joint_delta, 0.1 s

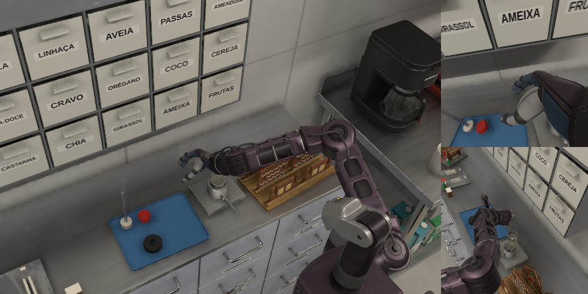R joints 107 23 -114 96 51 -45 143, 611 49 174, 25 68 -69, 90 -43 -10, 50, tips 13 8 105, 20 71 105, 6 71 105, -8 34 56, -18 33 50. Torso joints 704. Base. Camera -207 556 1322, 54 -42 -73, -56 -83 6

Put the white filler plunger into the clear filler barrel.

R415497557489344535594501t500500500m500500500r500500499l500500500 T499
